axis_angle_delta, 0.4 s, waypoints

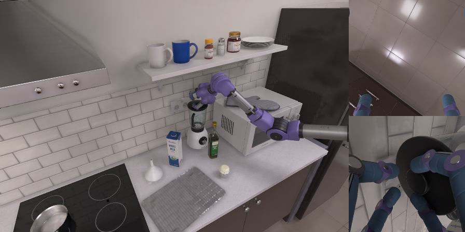R 710 -750 1261, 37 -63 -68, 38 77 -51, 41, tips 0 -29 175, 31 -11 175, -11 32 175, -28 0 175. L 467 409 1262, 43 5 -90, 13 -99 1, 195, tips 0 110 179, 110 0 179, 0 -110 179, -110 0 179. Camera 849 305 1816, 1 -85 -53, -100 3 -7

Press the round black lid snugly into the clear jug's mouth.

right position: 0.1 -0.1 0.3; rotation: -0.93 -0.36 0.02 0.7; gripper: 5.0; thumb: 0.0 -1.0 0.2; index: 0.7 0.4 0.2; middle: 0.5 0.6 0.1; ring: -1.0 0.0 0.2
left position: 0.0 -0.1 0.0
